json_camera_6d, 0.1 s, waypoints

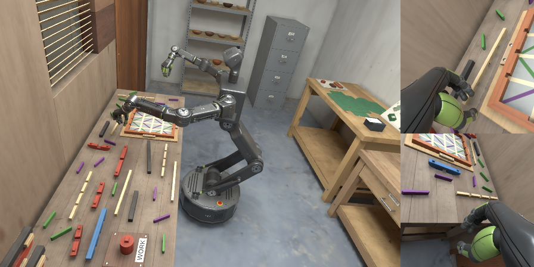R -283 -501 2215, -14 82 55, -51 41 -75, 20, tips 15 29 124, 23 64 125, 6 64 125, -10 40 66, -21 39 60. L -483 -65 1601, -14 82 55, 81 41 -41, 21, tips 15 -28 124, 24 -64 126, 6 -64 125, -10 -40 66, -22 -39 59. Base. Camera 984, 14 -83 -54
{"right": {"position": [-0.283, -0.501, 2.215], "rotation": [0.848, 0.386, -0.363, -0.511, 0.414, -0.754], "gripper": 0.020, "thumb": [0.015, 0.029, 0.124], "index": [0.023, 0.064, 0.125], "middle": [0.006, 0.064, 0.125], "ring": [-0.010, 0.040, 0.066], "little": [-0.021, 0.039, 0.060]}, "left": {"position": [-0.483, -0.065, 1.601], "rotation": [0.566, -0.389, 0.727, 0.813, 0.412, -0.412], "gripper": 0.021, "thumb": [0.015, -0.028, 0.124], "index": [0.024, -0.064, 0.126], "middle": [0.006, -0.064, 0.125], "ring": [-0.010, -0.040, 0.066], "little": [-0.022, -0.039, 0.059]}, "base": [0.000, 0.000, 0.000]}

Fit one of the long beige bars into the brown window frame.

{"right": {"position": [-0.283, -0.500, 2.214], "rotation": [0.849, 0.390, -0.357, -0.508, 0.415, -0.755], "gripper": 0.020, "thumb": [0.015, 0.029, 0.124], "index": [0.024, 0.064, 0.126], "middle": [0.006, 0.065, 0.126], "ring": [-0.010, 0.040, 0.067], "little": [-0.021, 0.039, 0.060]}, "left": {"position": [-0.483, -0.064, 1.599], "rotation": [0.565, -0.389, 0.727, 0.813, 0.411, -0.412], "gripper": 0.021, "thumb": [0.015, -0.027, 0.125], "index": [0.024, -0.065, 0.126], "middle": [0.006, -0.065, 0.126], "ring": [-0.010, -0.040, 0.065], "little": [-0.021, -0.039, 0.059]}, "base": [-0.003, -0.012, 0.045]}
